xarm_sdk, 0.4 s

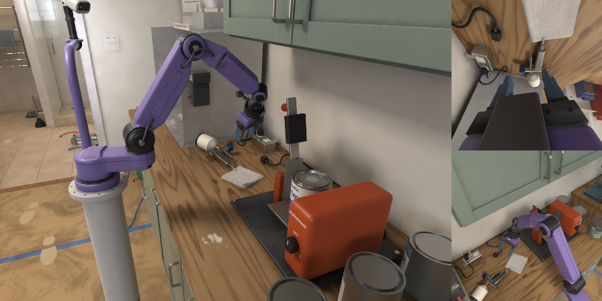R 528 96 1023, 2 53 -85, -91 -33 -23, 62. Camera 63 -869 1447, 34 84 -42, 93 -37 0
arm.set_servo_cartesian([528.5, 95.6, 1022.5, -164.9, 28.2, -62.6])
arm.set_gripper_position(561)

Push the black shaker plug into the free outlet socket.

arm.set_servo_cartesian([599.4, 110.3, 957.1, -171.9, 39.2, -79.2])
arm.set_gripper_position(534)
